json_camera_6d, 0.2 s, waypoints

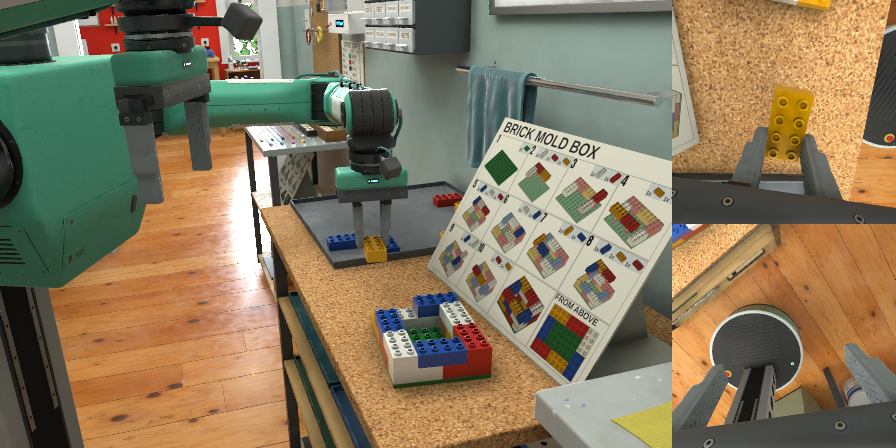R -160 -51 602, 5 94 33, -18 34 -92, 110. L 60 25 988, 4 94 34, -99 8 -9, 30. Base. Camera 451, -5 -94 -33
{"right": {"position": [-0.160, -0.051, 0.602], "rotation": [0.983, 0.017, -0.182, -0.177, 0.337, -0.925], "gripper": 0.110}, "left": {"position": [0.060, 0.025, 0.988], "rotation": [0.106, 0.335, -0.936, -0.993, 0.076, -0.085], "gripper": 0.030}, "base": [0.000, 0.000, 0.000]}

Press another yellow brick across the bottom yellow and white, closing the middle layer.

{"right": {"position": [-0.160, -0.051, 0.602], "rotation": [0.983, 0.017, -0.182, -0.177, 0.337, -0.925], "gripper": 0.110}, "left": {"position": [0.065, 0.029, 0.972], "rotation": [-0.065, 0.340, -0.938, -0.997, 0.019, 0.076], "gripper": 0.000}, "base": [0.000, 0.000, 0.000]}
